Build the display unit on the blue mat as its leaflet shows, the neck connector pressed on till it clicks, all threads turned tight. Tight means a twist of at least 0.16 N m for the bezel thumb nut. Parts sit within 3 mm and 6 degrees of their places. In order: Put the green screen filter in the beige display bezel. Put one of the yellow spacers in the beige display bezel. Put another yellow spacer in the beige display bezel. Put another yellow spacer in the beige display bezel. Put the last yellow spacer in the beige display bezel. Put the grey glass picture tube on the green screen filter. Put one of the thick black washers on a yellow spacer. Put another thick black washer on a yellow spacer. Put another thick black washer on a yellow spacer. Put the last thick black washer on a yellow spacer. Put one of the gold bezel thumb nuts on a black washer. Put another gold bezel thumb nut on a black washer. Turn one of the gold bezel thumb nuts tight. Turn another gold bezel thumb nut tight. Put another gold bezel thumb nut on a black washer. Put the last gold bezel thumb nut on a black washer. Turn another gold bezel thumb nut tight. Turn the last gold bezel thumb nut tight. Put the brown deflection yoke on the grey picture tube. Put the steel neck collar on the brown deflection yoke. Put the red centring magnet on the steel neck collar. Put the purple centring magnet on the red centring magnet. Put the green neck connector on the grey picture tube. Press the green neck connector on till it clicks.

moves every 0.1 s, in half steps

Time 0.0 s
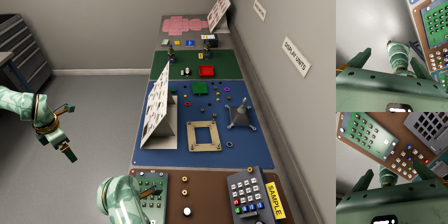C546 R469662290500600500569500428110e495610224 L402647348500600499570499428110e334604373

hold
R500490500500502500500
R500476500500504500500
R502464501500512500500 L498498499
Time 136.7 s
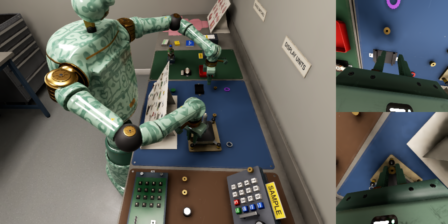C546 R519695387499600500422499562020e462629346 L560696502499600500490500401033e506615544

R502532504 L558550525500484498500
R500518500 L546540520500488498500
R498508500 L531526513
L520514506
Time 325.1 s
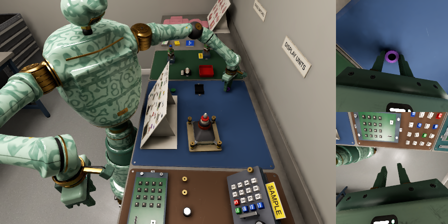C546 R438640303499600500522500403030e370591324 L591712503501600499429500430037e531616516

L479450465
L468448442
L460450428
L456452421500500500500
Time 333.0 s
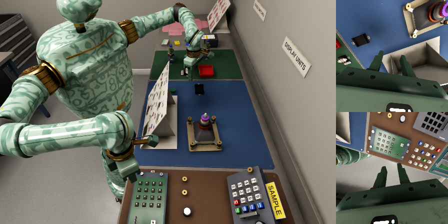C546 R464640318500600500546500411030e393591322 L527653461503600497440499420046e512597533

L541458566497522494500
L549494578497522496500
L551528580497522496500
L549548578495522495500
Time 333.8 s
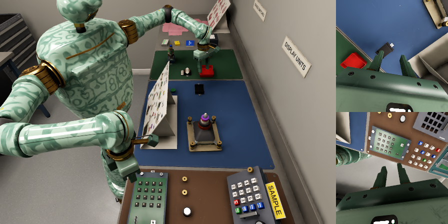C546 R464640318500600500546500411030e393591322 L546666493507599488418499443046e495605555

L487574559495522497500
L458574546495522495500
L435570532493524495500
L422562517493522497500e451506530
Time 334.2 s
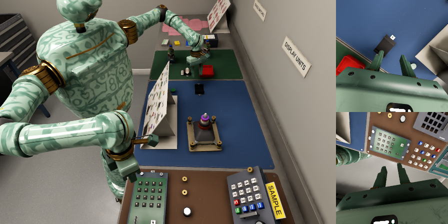C546 R464640318500600500546500411030e393591322 L536684504507598482408500460046e485607563

Re500502498 L414558508493522497500e452508527
L411556502494522499500
L409554501494522499500
L409552501494522499500
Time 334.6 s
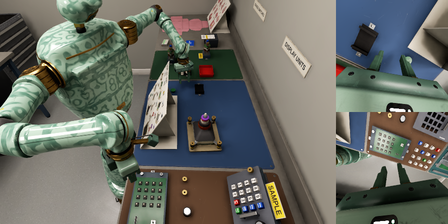C546 R464640318500600500546500411030e393592322 L519696505506597478404500474046e476608568

L414548500492520499500
L429540501494516499500
L443532502496512501500e498490500
L462522503e508490497
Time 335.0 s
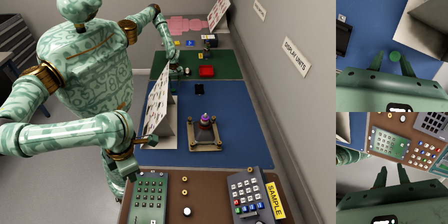C546 R464640318500600500546500411030e393592322 L503705505503596473401500486046e473606569

L476514500e508496497
L488506500e502498500
L496500501e504498497
Le500500500
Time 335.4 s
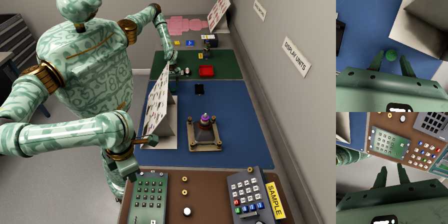C546 R464640318500600500546500411030e393591322 L500707505503596473401499487046e474605569

hold
hold
hold
L502516498502502498500
L502532498e536506483
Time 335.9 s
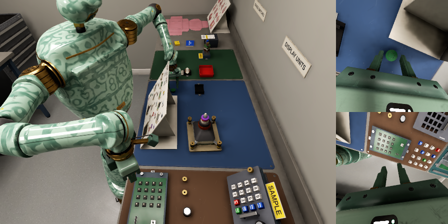C546 R464640318500600500546500411030e393591322 L500708505503596474401500487046e475606568

L502530498e534504486
L500520500e522504490
L498510500e511504496
L498502500e504502499
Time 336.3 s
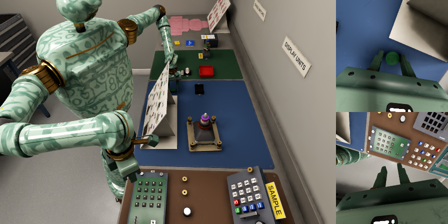C546 R465640318499600500546500411030e393591322 L501713505503596474401500488046e481607566

Le498498502
L500498500500500500478
hold
hold
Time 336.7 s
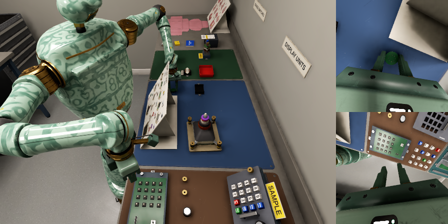C546 R464640318500600500546500411030e393591322 L500713505503596474401500488035e480607566

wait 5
L498500500
hold
hold
L500480502
L500456502
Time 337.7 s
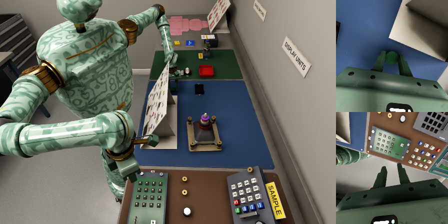C546 R465640318499600500546500411030e393591322 L500710505503596474401500488035e479606566

L502432502
L507414503500496498500
L511404504
L513400506500496500500e444472515
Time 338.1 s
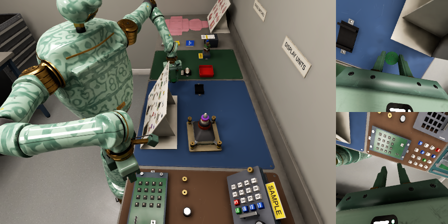C546 R464640318500600500546500411030e393591322 L502691506505596474401501485035e468599571

L515398505500496502500e449478511
L517398505500494500500e455480508
L522402500e472482503
L529404493500496500500e494486499
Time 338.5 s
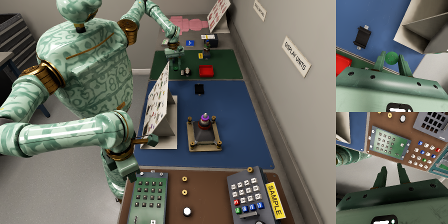C546 R464640318500600500546500411030e393592322 L506669506505596474402501482035e458594573

L539410481500494502500e523494494
L551420466500494500500e552502486
L558434449500494500500e578512479
L564448437e594522470
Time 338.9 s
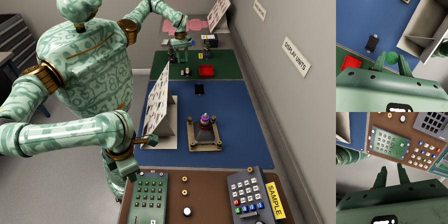C546 R464640318500600500546500411030e393591322 L515654499506597474402500478035e468595570

L566462431500496498500e599530461
L567472424500494498500e601540451
L564482419498494498500
L562488415498494498500
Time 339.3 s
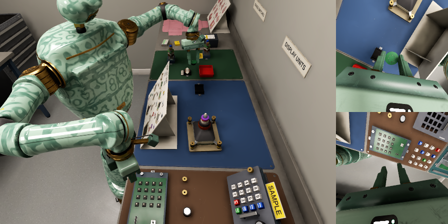C546 R464640318499600500546500411030e393592322 L529647483506596474403499475035e490603559

L555494411500494498500
L546498406500494498500e576530419
L537502404500494498500e566522417
L526508402500494498500e556524416
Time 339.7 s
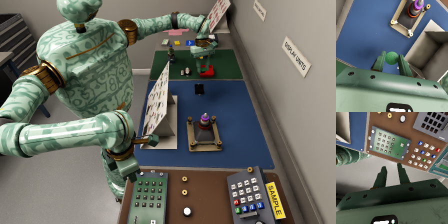C546 R465640318499600500546500411030e393591322 L539647462507597475404499471035e507611541

L516516399
L508520399498496498500
L500524400498494498500
L494528399500494498500
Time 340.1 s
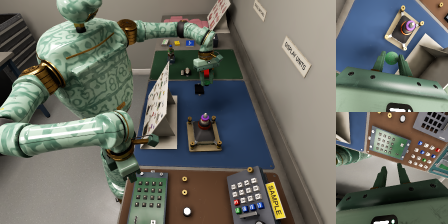C546 R465640318499600500546500411030e393591322 L541652437508597475406499467035e516616522

L490530402500494498500
L488530403
L487534407498496498500
L488536413498496498500
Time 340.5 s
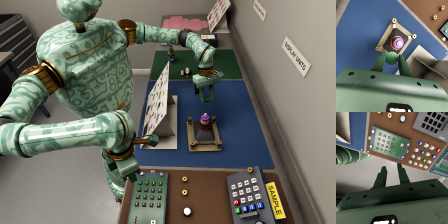C546 R464640318499600500546500411030e393591322 L538659416509597475407499464035e519620503

L491536430498496498500
L493532450
L496528476
L499522494
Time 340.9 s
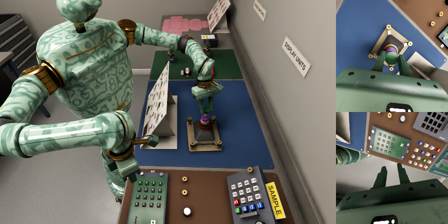C546 R464640318499600500546500411030e393591322 L537665407509596475407499462035e519624492

L500512500
hold
hold
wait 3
L498502500
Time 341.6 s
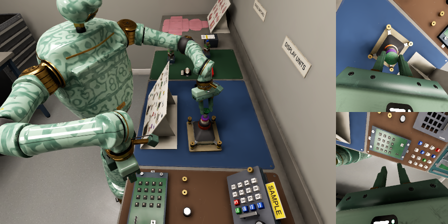C546 R464640318499600500546500411030e393591322 L537667407510596475407499463035e518624492

L498504500
L498506500
L498510500
L498512500
